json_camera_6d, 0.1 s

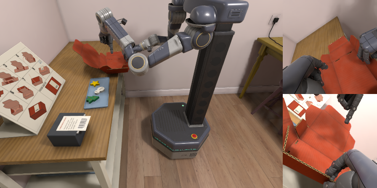R -103 -250 1136, -43 71 55, -90 -30 -32, 0, tips 13 39 124, 22 50 124, 7 52 124, -10 43 56, -22 42 51. L -195 -291 974, 2 78 63, 29 59 -75, 72, tips 15 12 123, 15 -105 124, 7 -44 74, -10 -40 66, -21 -39 59. Base. Camera 1310, -2 -78 -63
{"right": {"position": [-0.103, -0.250, 1.136], "rotation": [0.068, 0.633, -0.771, -0.898, -0.298, -0.324], "gripper": 0.000, "thumb": [0.013, 0.039, 0.124], "index": [0.022, 0.050, 0.124], "middle": [0.007, 0.052, 0.124], "ring": [-0.010, 0.043, 0.056], "little": [-0.022, 0.042, 0.051]}, "left": {"position": [-0.195, -0.291, 0.974], "rotation": [0.958, -0.192, 0.215, 0.288, 0.595, -0.751], "gripper": 0.072, "thumb": [0.015, 0.012, 0.123], "index": [0.015, -0.105, 0.124], "middle": [0.007, -0.044, 0.074], "ring": [-0.010, -0.040, 0.066], "little": [-0.021, -0.039, 0.059]}, "base": [0.000, 0.000, 0.000]}

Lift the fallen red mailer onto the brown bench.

{"right": {"position": [-0.104, -0.249, 1.137], "rotation": [0.016, 0.640, -0.768, -0.898, -0.329, -0.292], "gripper": 0.000, "thumb": [0.017, 0.066, 0.112], "index": [0.020, 0.037, 0.118], "middle": [0.006, 0.044, 0.120], "ring": [-0.010, 0.043, 0.056], "little": [-0.021, 0.041, 0.051]}, "left": {"position": [-0.199, -0.296, 1.007], "rotation": [0.960, -0.191, 0.206, 0.280, 0.598, -0.751], "gripper": 0.072, "thumb": [0.015, 0.013, 0.123], "index": [0.015, -0.105, 0.124], "middle": [0.007, -0.044, 0.074], "ring": [-0.010, -0.040, 0.065], "little": [-0.021, -0.040, 0.059]}, "base": [0.000, 0.000, 0.000]}
